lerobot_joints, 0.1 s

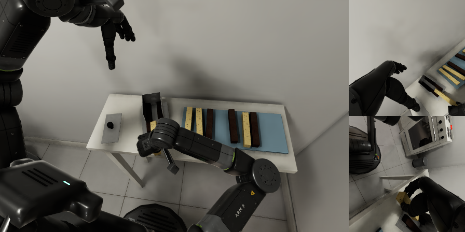R joints 83 33 -63 126 87 -83 -40, 373 -31 70, 46 -2 -89, -47 84 -26, 20, tips 15 30 124, 23 65 125, 6 65 125, -10 43 56, -22 42 51. L joints 144 12 -78 65 92 -106 54, 474 36 441, 0 0 -100, -100 0 0, 96, tips 15 12 123, 21 -106 124, 4 -106 125, -13 -107 122, -28 -104 102. Torso joints 206. Base. Camera 115 -240 742, 52 22 -83, 28 -96 -8
{"right_j1.pos": 83.4, "right_j2.pos": 33.0, "right_j3.pos": -62.7, "right_j4.pos": 126.1, "right_j5.pos": 86.7, "right_j6.pos": -83.0, "right_j7.pos": -39.6, "right_grip.pos": 21, "right_thumb_x.pos": 14.9, "right_thumb_y.pos": 30.1, "right_thumb_z.pos": 123.9, "right_index_x.pos": 22.7, "right_index_y.pos": 65.1, "right_index_z.pos": 125.3, "right_middle_x.pos": 5.7, "right_middle_y.pos": 65.0, "right_middle_z.pos": 124.7, "right_ring_x.pos": -10.2, "right_ring_y.pos": 42.7, "right_ring_z.pos": 55.8, "right_little_x.pos": -21.8, "right_little_y.pos": 41.6, "right_little_z.pos": 51.0, "left_j1.pos": 143.5, "left_j2.pos": 12.3, "left_j3.pos": -78.0, "left_j4.pos": 64.8, "left_j5.pos": 92.3, "left_j6.pos": -106.3, "left_j7.pos": 53.8, "left_grip.pos": 100, "left_thumb_x.pos": 15.0, "left_thumb_y.pos": 12.0, "left_thumb_z.pos": 123.1, "left_index_x.pos": 21.1, "left_index_y.pos": -105.6, "left_index_z.pos": 124.2, "left_middle_x.pos": 4.0, "left_middle_y.pos": -106.2, "left_middle_z.pos": 125.3, "left_ring_x.pos": -12.6, "left_ring_y.pos": -106.9, "left_ring_z.pos": 121.5, "left_little_x.pos": -28.1, "left_little_y.pos": -104.4, "left_little_z.pos": 102.2, "t1.pos": 206.1, "forward.pos": 0.0, "left.pos": 0.0, "turn_left.pos": 0.0}

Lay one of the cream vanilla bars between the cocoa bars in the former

{"right_j1.pos": 78.6, "right_j2.pos": 37.6, "right_j3.pos": -60.1, "right_j4.pos": 125.5, "right_j5.pos": 88.8, "right_j6.pos": -75.5, "right_j7.pos": -42.8, "right_grip.pos": 5, "right_thumb_x.pos": 17.9, "right_thumb_y.pos": 58.9, "right_thumb_z.pos": 112.0, "right_index_x.pos": 21.4, "right_index_y.pos": 49.6, "right_index_z.pos": 120.0, "right_middle_x.pos": 5.4, "right_middle_y.pos": 52.0, "right_middle_z.pos": 119.0, "right_ring_x.pos": -10.3, "right_ring_y.pos": 43.0, "right_ring_z.pos": 55.4, "right_little_x.pos": -21.2, "right_little_y.pos": 41.3, "right_little_z.pos": 51.5, "left_j1.pos": 143.6, "left_j2.pos": 12.2, "left_j3.pos": -78.0, "left_j4.pos": 64.7, "left_j5.pos": 92.3, "left_j6.pos": -106.4, "left_j7.pos": 53.7, "left_grip.pos": 100, "left_thumb_x.pos": 15.0, "left_thumb_y.pos": 12.0, "left_thumb_z.pos": 123.1, "left_index_x.pos": 21.1, "left_index_y.pos": -105.6, "left_index_z.pos": 124.2, "left_middle_x.pos": 4.0, "left_middle_y.pos": -106.2, "left_middle_z.pos": 125.3, "left_ring_x.pos": -12.6, "left_ring_y.pos": -106.9, "left_ring_z.pos": 121.5, "left_little_x.pos": -28.2, "left_little_y.pos": -104.4, "left_little_z.pos": 102.2, "t1.pos": 205.5, "forward.pos": 0.1, "left.pos": -0.2, "turn_left.pos": 0.0}
